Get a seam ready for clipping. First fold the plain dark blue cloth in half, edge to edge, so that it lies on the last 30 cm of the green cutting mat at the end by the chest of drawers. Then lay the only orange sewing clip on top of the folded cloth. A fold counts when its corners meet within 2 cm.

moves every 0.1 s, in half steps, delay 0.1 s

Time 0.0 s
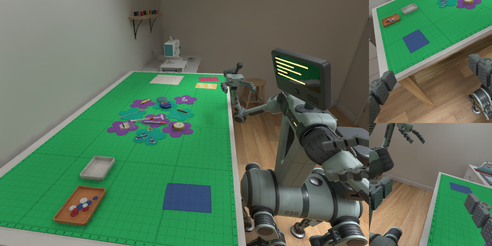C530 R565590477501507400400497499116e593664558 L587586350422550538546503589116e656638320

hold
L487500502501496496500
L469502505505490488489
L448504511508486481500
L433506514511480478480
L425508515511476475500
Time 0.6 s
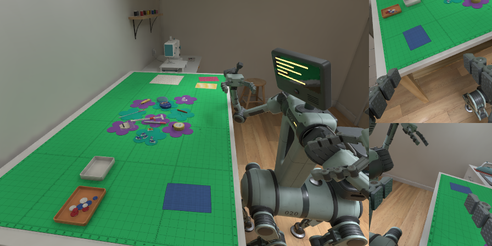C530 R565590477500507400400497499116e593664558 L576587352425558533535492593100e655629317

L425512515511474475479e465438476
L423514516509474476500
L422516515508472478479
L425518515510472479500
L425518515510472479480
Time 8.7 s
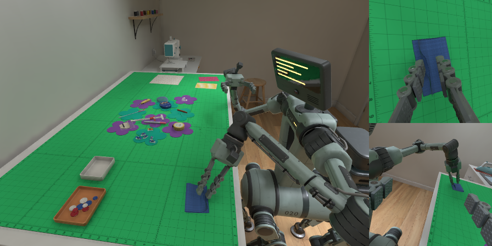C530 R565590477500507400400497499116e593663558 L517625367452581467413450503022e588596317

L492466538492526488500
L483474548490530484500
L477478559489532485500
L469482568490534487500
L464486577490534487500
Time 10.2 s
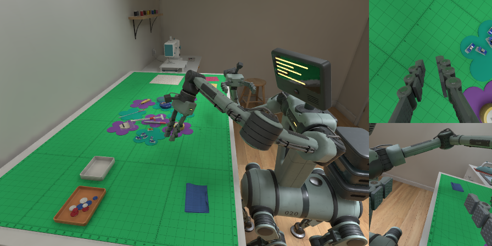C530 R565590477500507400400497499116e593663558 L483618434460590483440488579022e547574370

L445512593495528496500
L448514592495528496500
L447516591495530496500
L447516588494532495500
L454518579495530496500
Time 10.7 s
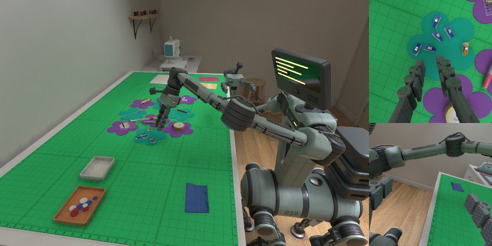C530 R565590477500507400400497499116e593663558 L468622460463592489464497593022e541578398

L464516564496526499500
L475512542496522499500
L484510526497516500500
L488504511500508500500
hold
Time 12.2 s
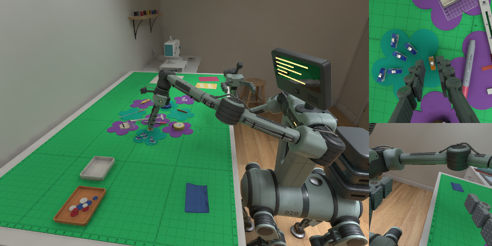C530 R565590477500507400400497499116e593663558 L459628470464593492480501598022e540585416

L499518502502500501500
L499512502
L500506500
hold
hold
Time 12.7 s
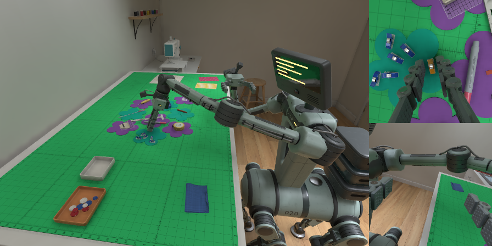C530 R565590477500507400400497499116e593663558 L458631470463593492480500598022e539586414

L500500500500500500486
hold
hold
hold
hold
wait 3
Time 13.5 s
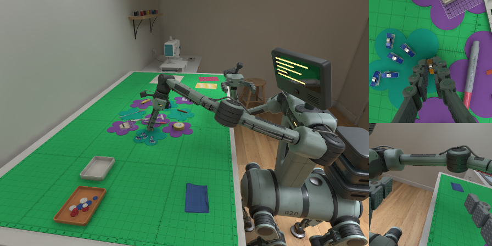C530 R565590477500507400400497499116e593663558 L458631470463593492480500598009e539586414

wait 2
L502472494
L509446484
L520436457
L532444431
L541460411
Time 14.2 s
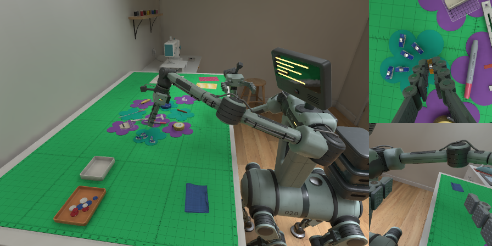C530 R565590477501507400400497499116e593664558 L462620464463593492480500598009e540579403

L547474407
L547484404500502497500
L546490402
L548496402
L548498402
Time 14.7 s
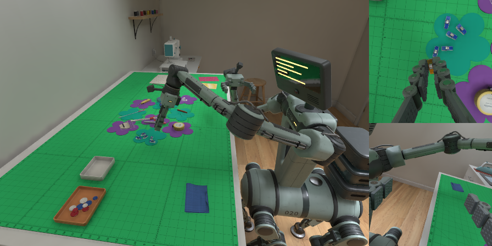C530 R565590477501507400400497499116e593664558 L474614438463593493481500598009e546575370

L548500402e542502404
L547502401
L547504401
L548506402
L548508402
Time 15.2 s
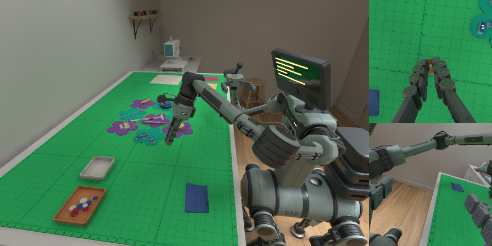C530 R565590477501507400400497499116e593664558 L488614410463593493481500598009e559579344

L546510402
L546512402
L548516402e568538429
L547520404e571540434
L545526407498502499500e572544443
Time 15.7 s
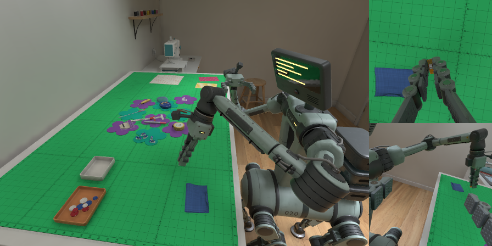C530 R565590477501507400400497499116e593664558 L502617384463593493481499598009e577590324

L540534419
L531540435
L519542459
L511540478
L505530491
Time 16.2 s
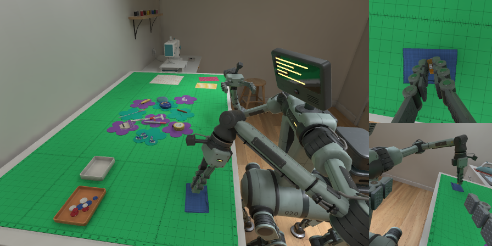C530 R565590477501507400400497499116e593664558 L510627366463593493482500598009e591601315

L503518497
L500510500
hold
L500500500
hold
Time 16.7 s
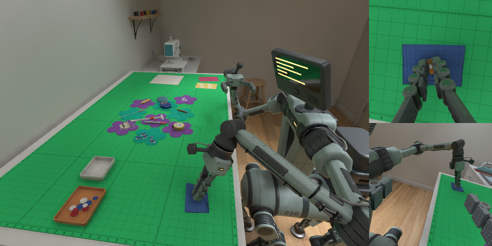C530 R565590477500507400400497499116e593664558 L511631365463593493482500598009e592602314

L500498500500500500513
hold
hold
hold
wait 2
L500498500
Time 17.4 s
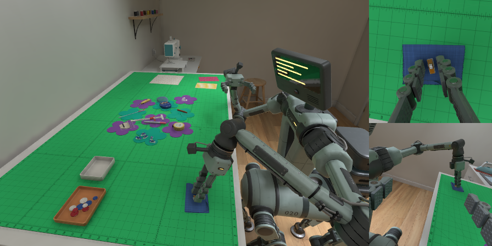C530 R565590477500507400400497499116e593664558 L511631365463593493482500598023e592602314

L500484500
L503464500500500500532
L509442502
L513426503500500500540
L520422504500500500540
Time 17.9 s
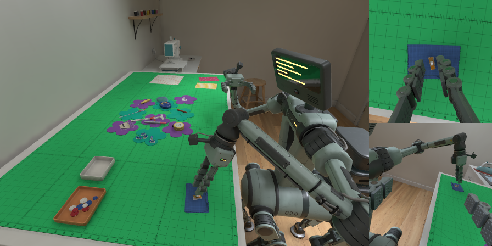C530 R565590477500507400400497499116e593664558 L512619366463593493482500598023e590598316

L527426505500500500540
L530436505500500500540
L527452505498500499540e502476504
L516474503498500499540
L504492501500500500540
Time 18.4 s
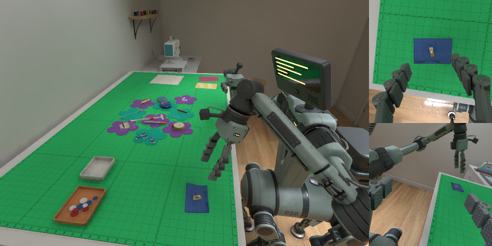C530 R565590477501507400400497499116e593664558 L519603367463593493482500598085e589592317

L497502500501500498531
hold
L500500500
hold
hold
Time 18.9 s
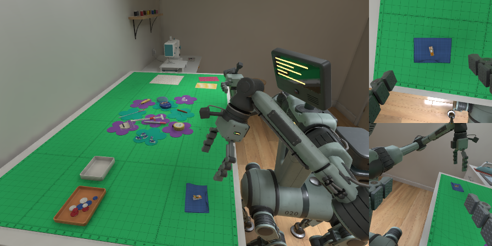C530 R565590477500507400400497499116e593664558 L519604367464593493482500598116e589592317

hold
hold
hold
hold
hold
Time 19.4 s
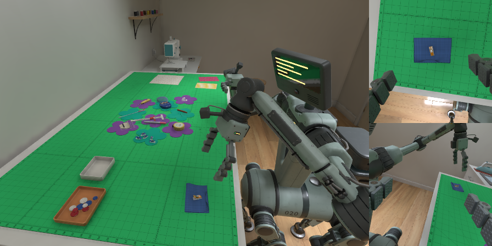C530 R565590477500507400400497499116e593664558 L519604367464593493482500598116e589592317

done
